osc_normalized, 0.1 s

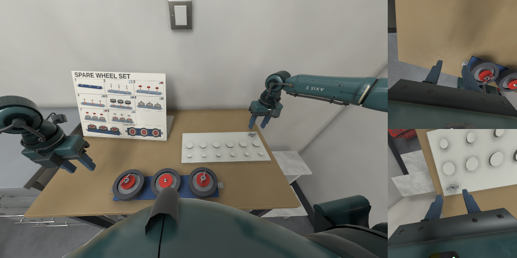R 486 -372 76, 0 1 -100, 10 100 1, 48. L 368 296 115, 0 0 -100, -4 -100 0, 47. Base. Head -10 45. Camera 110 -14 483, 70 -12 -70, -17 -99 0

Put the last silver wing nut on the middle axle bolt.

[0.000, -0.001, -0.019, 0.000, 0.001, -0.014, 0.13, 0.000, 0.000, 0.000, 0.000, 0.000, 0.000, 0.14, 0.000, 0.000, 0.000, 0.000, 0.000]
